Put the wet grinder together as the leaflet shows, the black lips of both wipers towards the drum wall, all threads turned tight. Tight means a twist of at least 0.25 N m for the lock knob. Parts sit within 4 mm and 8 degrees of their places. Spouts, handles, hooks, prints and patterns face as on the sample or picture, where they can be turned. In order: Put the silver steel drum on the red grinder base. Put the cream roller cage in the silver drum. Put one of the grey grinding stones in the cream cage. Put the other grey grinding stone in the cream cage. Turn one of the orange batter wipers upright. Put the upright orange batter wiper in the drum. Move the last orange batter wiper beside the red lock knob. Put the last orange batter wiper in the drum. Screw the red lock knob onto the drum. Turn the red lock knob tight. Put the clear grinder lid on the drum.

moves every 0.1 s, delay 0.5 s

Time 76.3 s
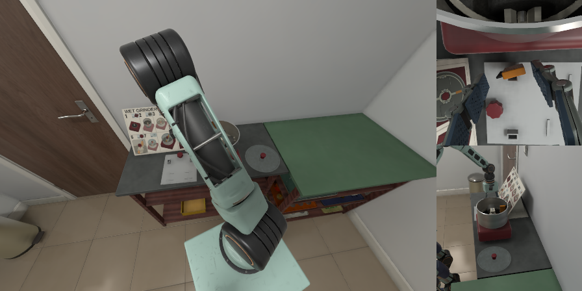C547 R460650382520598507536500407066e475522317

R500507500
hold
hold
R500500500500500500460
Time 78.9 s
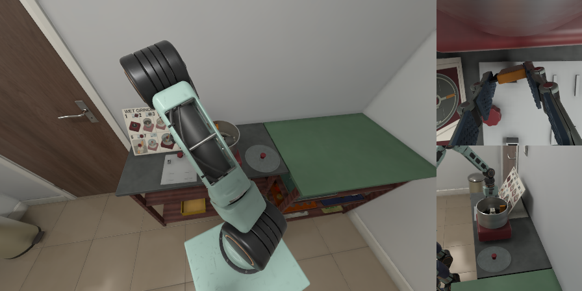C547 R459657382520598507534500406044e471526320

R500506500
R500502500
hold
hold
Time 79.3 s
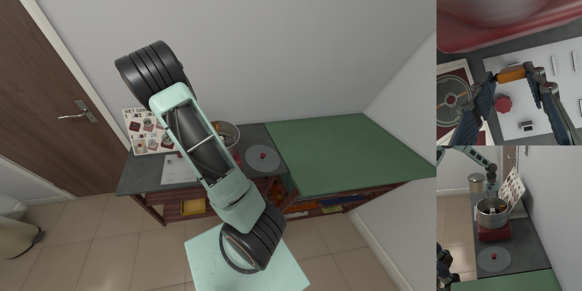C547 R455651383521598502513500401044e470526319

R500503501
R500506501e501502504
R500507501e501503505
R500507500
R500508500
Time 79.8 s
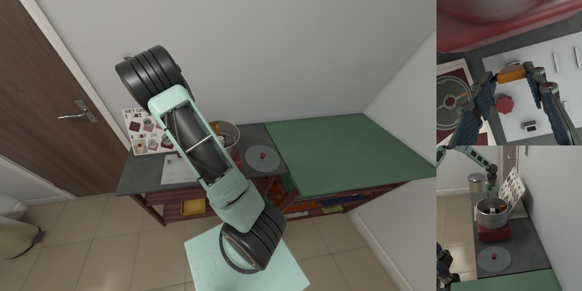C547 R455653383521598502511500401044e469528320

R500508500
R500507500
R500506500
R500504500
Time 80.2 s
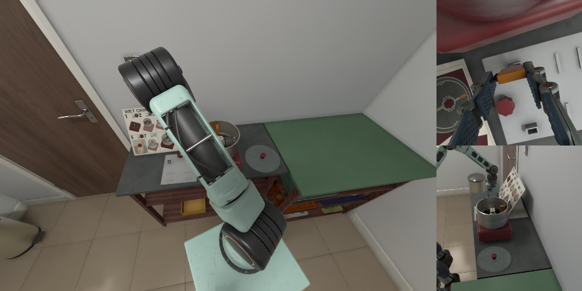C547 R455655384521598502511500401044e469529321

hold
hold
R500500500500500500518
hold
